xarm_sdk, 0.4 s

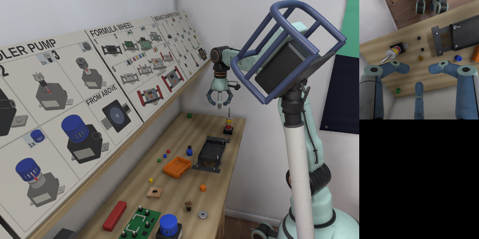R 451 -102 188, 0 0 -100, 45 89 1, 42, tips 0 -29 133, 25 14 132, -25 14 132. Base. Camera -184 905 691, 60 -67 -43, -76 -65 -4
arm.set_servo_cartesian([451.1, -101.8, 187.8, 179.7, 0.0, 153.4])
arm.set_gripper_position(251)
arm.move_thumb(0.0, -29.4, 132.7)
arm.move_index(25.1, 14.5, 132.2)
arm.move_middle(-24.5, 14.4, 132.3)
base.move(0.0, 0.0, 0.0)

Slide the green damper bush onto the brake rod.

arm.set_servo_cartesian([451.5, -102.2, 187.6, 179.7, 0.0, 153.5])
arm.set_gripper_position(252)
arm.move_thumb(0.0, -29.0, 132.0)
arm.move_index(25.4, 14.6, 132.3)
arm.move_middle(-24.8, 14.6, 132.4)
base.move(27.2, -54.0, -0.1)
